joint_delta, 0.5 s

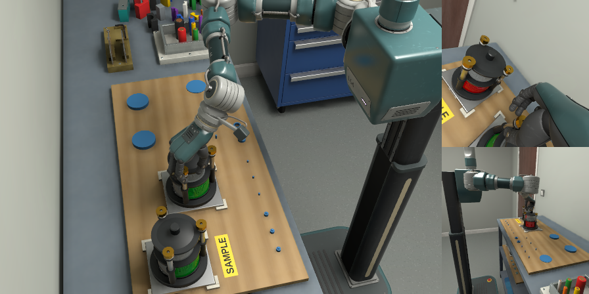R joints 88 28 -97 110 50 -69 71, 530 53 180, 0 -1 -100, 94 33 0, 27, tips 16 26 124, 23 68 125, 6 68 125, -10 40 66, -21 39 60. Torso joints 790. Base. Camera 627 813 1088, -15 -67 -73, -97 22 0

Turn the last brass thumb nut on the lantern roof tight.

R496548507471522542430501t499499500i500500500m500499500r500500500l500500500 B500500499
